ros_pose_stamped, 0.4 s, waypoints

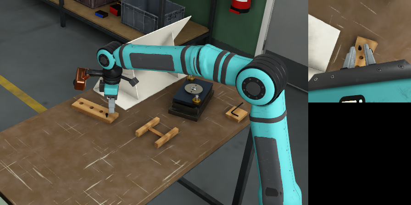R 787 -6 862, 0 0 -100, -55 83 0, 23. Camera -39 1036 1831, 43 -70 -58, -83 -56 6
pose: {position: {x: 0.7868, y: -0.0065, z: 0.8616}, orientation: {x: 0.289, y: -0.957, z: -0.001, w: 0.001}}
gripper: {position: 0.0231}

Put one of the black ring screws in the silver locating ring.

pose: {position: {x: 0.7867, y: -0.0063, z: 0.8581}, orientation: {x: 0.289, y: -0.957, z: -0.001, w: 0.000}}
